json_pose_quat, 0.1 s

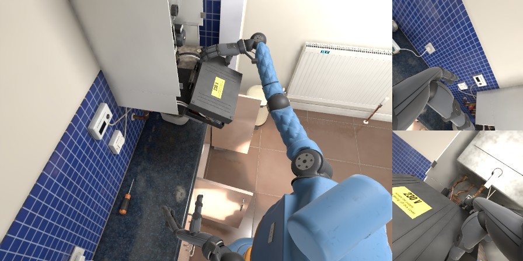R 437 -733 456, 54 15 -83, 79 24 56, 96, tips 17 -18 120, 30 117 117, 6 109 124, -18 107 121. L 414 -47 519, 38 -92 -1, -83 -35 44, 96, tips 17 13 122, 29 -106 124, 6 -107 125, -18 -107 121. Camera 297 176 1302, 14 -53 -84, -98 -21 -4
{"right": {"position": [0.437, -0.733, 0.456], "rotation": [0.182, 0.570, 0.768, 0.231], "gripper": 0.096, "thumb": [0.017, -0.018, 0.120], "index": [0.030, 0.117, 0.117], "middle": [0.006, 0.109, 0.124], "ring": [-0.018, 0.107, 0.121]}, "left": {"position": [0.414, -0.047, 0.519], "rotation": [0.514, 0.664, -0.252, 0.482], "gripper": 0.096, "thumb": [0.017, 0.013, 0.122], "index": [0.029, -0.106, 0.124], "middle": [0.006, -0.107, 0.125], "ring": [-0.018, -0.107, 0.121]}}

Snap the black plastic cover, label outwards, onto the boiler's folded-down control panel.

{"right": {"position": [0.436, -0.742, 0.451], "rotation": [0.182, 0.573, 0.765, 0.230], "thumb": [0.020, 0.007, 0.127], "index": [0.031, 0.097, 0.123], "middle": [0.006, 0.096, 0.125], "ring": [-0.021, 0.102, 0.122]}, "left": {"rotation": [0.514, 0.663, -0.252, 0.482]}}
